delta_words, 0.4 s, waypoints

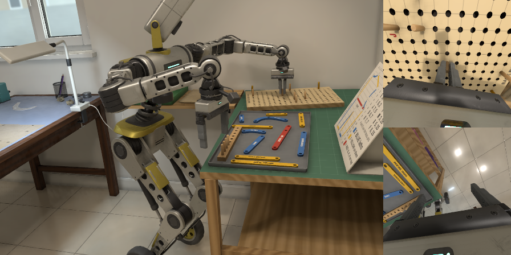R 34 401 1004, 0 100 0, -57 0 -82, 110. L 432 515 1846, 0 100 0, -95 0 31, 9. Base. Camera 564, -3 34 94, 100 9 0

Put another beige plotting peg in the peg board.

R right 0 L up 1 tipaway 0 open 17 B500500500
